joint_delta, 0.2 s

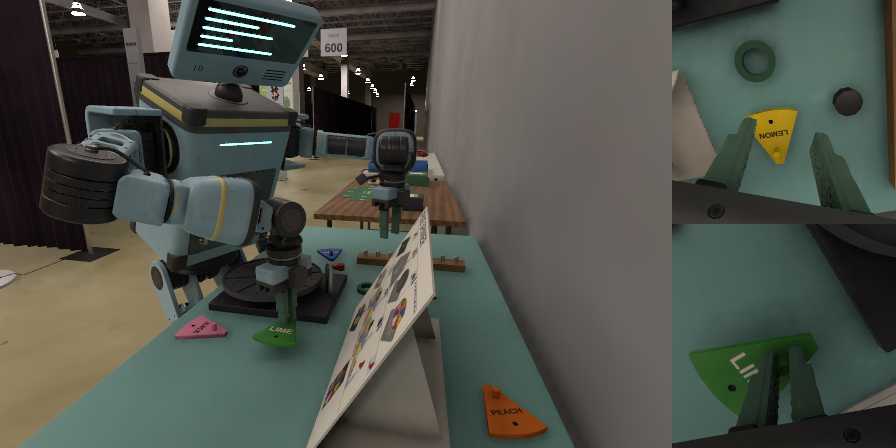R joints 108 39 -106 111 -101 74 -107, 439 -165 55, 1 0 -100, -1 100 0, 10. L joints 105 40 -82 104 86 -94 62, 484 177 161, 0 -1 -100, 4 100 -1, 46. Torso joints 445. Base. Camera 914 -635 433, -58 77 -27, 80 60 0

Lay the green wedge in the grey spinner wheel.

R506497504513503508514490
